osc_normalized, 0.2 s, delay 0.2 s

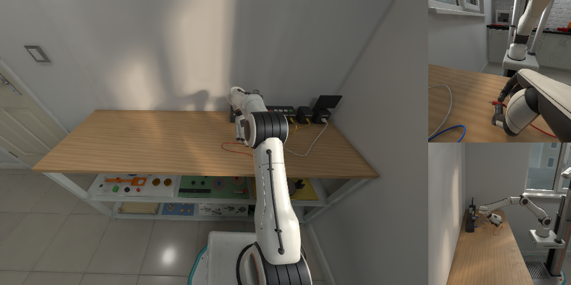R 592 -66 29, -4 -50 -87, -99 10 -1, 0, tips 25 52 154, 26 79 156, 10 63 89, -14 61 80, -31 59 72. Base. Camera 24 159 614, 70 2 -71, 3 -100 0

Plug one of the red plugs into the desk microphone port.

[0.142, 0.003, 0.059, -0.002, 0.002, 0.346, 1.00, 0.000, 0.000, 0.000, 0.000, 0.000, 0.000, 0.000, 0.000, 0.000, 0.000, 0.000, 0.000, 0.000, 0.000, 0.000, 0.000, 0.000, 0.000]
